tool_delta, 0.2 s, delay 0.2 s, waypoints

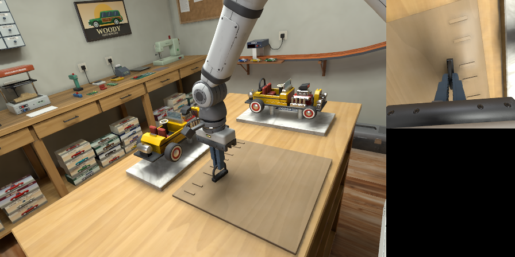R 16 395 556, 0 100 0, -67 0 74, 7. Camera 451, -7 43 90, 99 15 0

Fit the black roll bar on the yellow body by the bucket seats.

R501502481500500500493
